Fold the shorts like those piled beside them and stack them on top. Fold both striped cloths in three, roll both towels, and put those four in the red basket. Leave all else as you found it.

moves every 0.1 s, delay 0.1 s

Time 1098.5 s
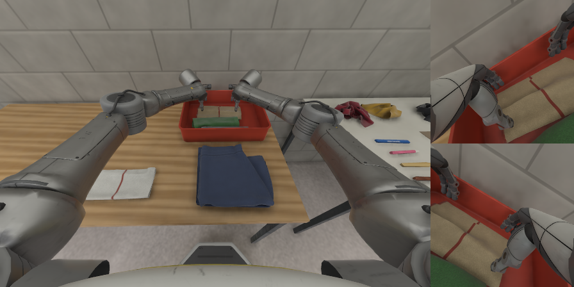C549 R528628439486599503498497600083t510501634i525601636m507601635r489601631e574574331 L481628441513599503496503400081t511498634i525401635m506401636r489400631e434566333 E500549

hold
hold
hold
L496501495t500497500i500503500m500503500r500503500
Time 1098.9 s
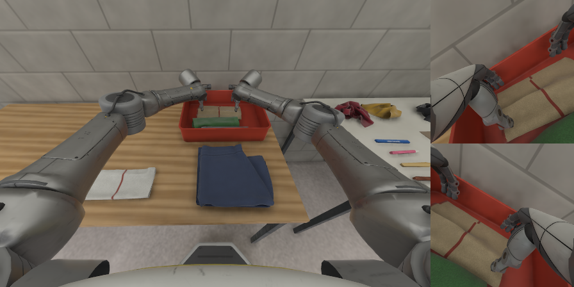C549 R528628438486599503498497600083t510501634i525601636m507601635r489601631e575574330 L481628440513599503496503400081t511498634i525401635m506401636r489400631e433566333 E500549

L493503493t501494500i500507500m500507500r500507500
L494504492t501491500i500510500m500510500r500510500
L497504492t502490500i500510500m500511500r500511500
L500505492499500500500t502489500i500510500m500511500r500511500e501501499
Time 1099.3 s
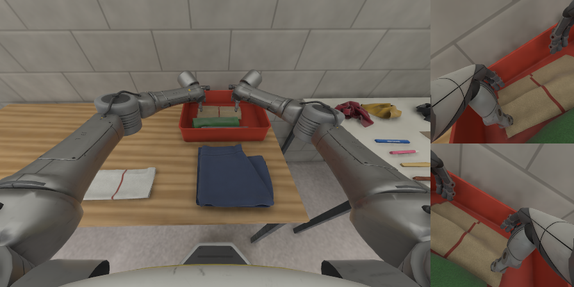C549 R528628438486599503498497600083t510501634i525601636m507601635r489601631e575574330 L479629439513599503497504400069t511493634i525407635m506407636r489407631e430567333 E500549

L500505493t501491500i500505500m500505500r500505500
L500503494t500497500i500505500m500504500r500504500
L499504493t500497500
L499507494t500496499i500504499m500503499
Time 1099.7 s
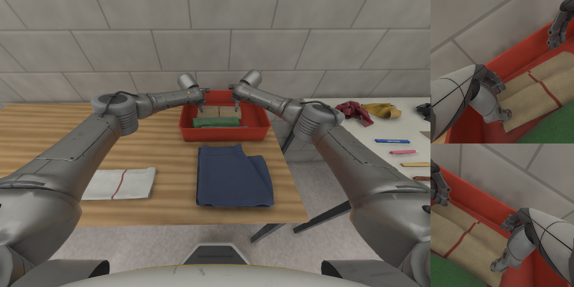C549 R528628438486599503498497600083t510501634i525601636m507601635r489601631e575574330 L479632437513599502497503400050t513482634i525416636m506417636r489416631e427567332 E500549

L499510497t500499500i500501500m500500499
L501511498
L500510498t500501500m500499500
L500508497
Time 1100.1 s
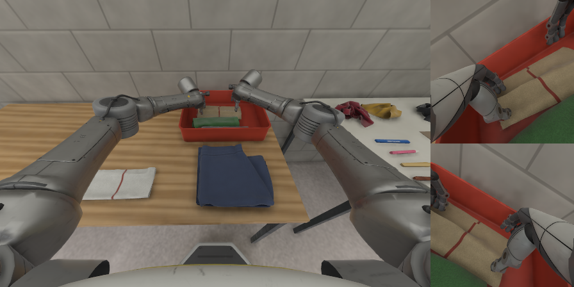C549 R528628438486599503498497600083t510501634i525601636m507601635r489601631e575574330 L479636436513599502497503400046t513480634i525419635m506418635r489418631e428569332 E500549

L500505498
L500503498
L500503498
hold
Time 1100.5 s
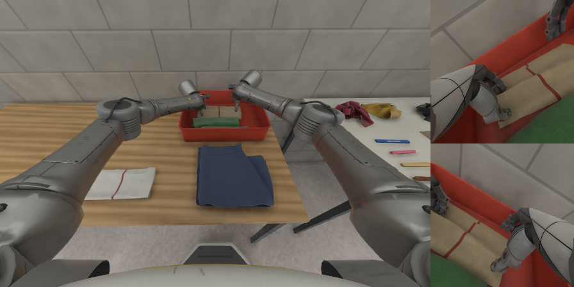C549 R528628438486599503498497600083t510501634i525601636m507601635r489601631e575574331 L479639436513599502497503400046t514481634i525419636m506418635r489418631e429571332 E500549

Lt500500501
hold
hold
hold
L500502499t500502500i500498500m500498500r500498500
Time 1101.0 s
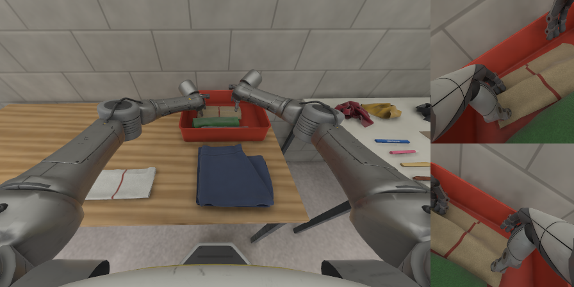C549 R528628439486599503498497600083t510501634i525601636m507601635r489601631e575574331 L479639436513599502496502400046t513480634i525419636m506418635r489418631e429571332 E500549

L500502500t499506500i500494500m500495500r500495500
L500501501t498511500i500491500m500492500r500491500
L500501501t498515500i500490500m500490501r500490500
L500501500t498515499i500493500m500492500r500492500
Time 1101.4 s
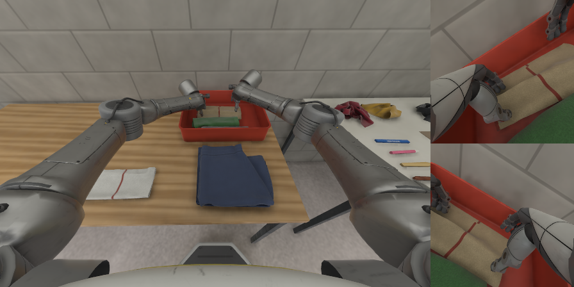C549 R528628439486599503498497600083t510501634i525601636m507601635r489601631e575574331 L479639437513599502496502400055t513484634i525413636m506413635r489413631e430571332 E500549

L499501500t498512499i500496500
L499501500t499508499
L500501500500501500500
L500501500t500497500i500502500m500501500r500503500
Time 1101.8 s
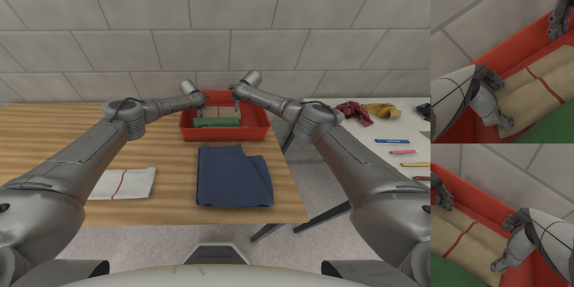C549 R528628439486599503498497600083t510501634i525601636m507601635r489601631e575574331 L479639438513599502496502400075t511497634i525406636m506406635r489405631e432572332 E500549

L499500500500500500500t501487501i500505500m500503500r500506500
L499500499t501479500i500509500m500505500
Lt501480500i500509500m500505500r500504500
L500500498t500488499m500506500r500505500
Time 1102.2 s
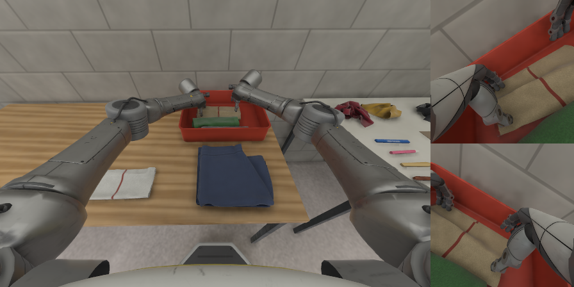C549 R528628439486599503498497600083t510501634i525601636m507601635r489601631e575574331 L479639439513599501496501400063t512489634i525411636m506409635r489410631e434572333 E500549

Lt500495499i500505499m500507500r500508500
L500499498t499498500i500504500m500507500r500510500
Lt499500500i500503500m500505500r500508500
L499498497m500503500r500506500
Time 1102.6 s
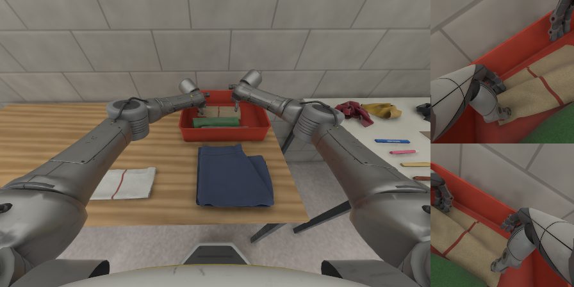C549 R528628439486599503498497600083t510501634i525601636m507601635r489601631e575574331 L479639439513599501496502400045t514478633i525419635m506417635r489418632e435572332 E500549

Li500502500m500503500r500504500
Li500501500r500503500
L500499497i500501500r500502500
Lm500501500r500502500
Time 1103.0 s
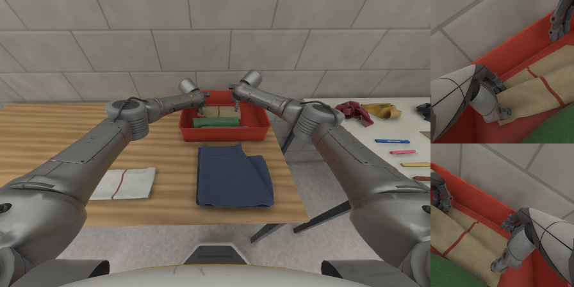C549 R528628438486599503498497600083t511501634i525601636m507601635r489601631e575574330 L479639439513599501496502400042t514479634i525421635m506421635r489425632e434571332 E500549

Lr500501500
Lt499505501i500495501m500495501r500494501
Lt498514501i500485501m500485501r500482501
Lt497519500i500480500m500480500r500475500
Lt497517499i500484499m500482499
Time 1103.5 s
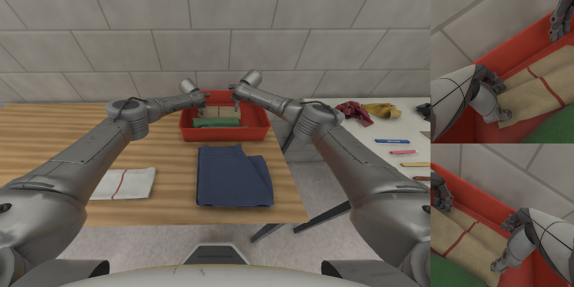C549 R528628438486599503498497600083t510501634i525601636m507601635r489601631e575574331 L479638439513599501496502400059t512487635i525411637m506412636r489414633e435571332 E500549

Lt498512499m500491500r500489499
Lt499508499m500497500r500496499
Lt499506499
hold
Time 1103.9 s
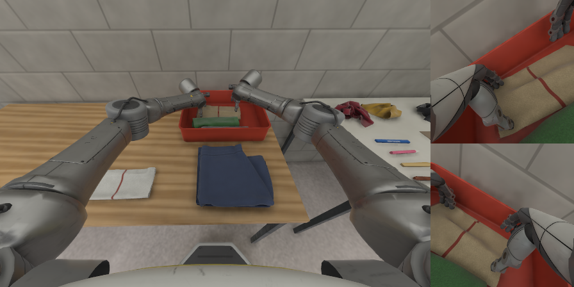C549 R528628438486599503498497600083t510501634i525601636m507601635r489601631e575574330 L479639439513599501496502400086t510501634i525400635m506400635r489399631e435571332 E500549

Lt500501500
Lt500498500
Lt501496501
L500498497t501496501
hold
Lt500498500
